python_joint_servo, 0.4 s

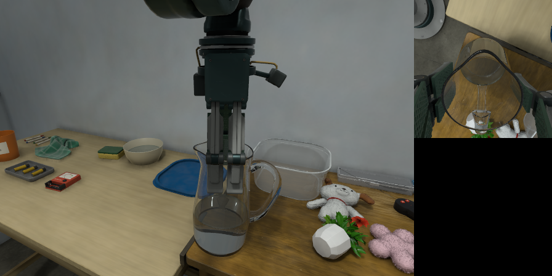R joints 1 8 114 0 90 -113, 708 -11 1079, 0 0 -100, 93 38 0, 99. Torso joints 74. Camera 326 -159 1297, 84 41 -36, 43 -90 -1
arm.servo_j([0.016, 0.136, 1.998, -0.001, 1.573, -1.974])
arm.gripper.move(0.099)
torso.move(0.074)

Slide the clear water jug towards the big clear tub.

arm.servo_j([0.023, 0.146, 1.986, 0.001, 1.572, -1.693])
arm.gripper.move(0.074)
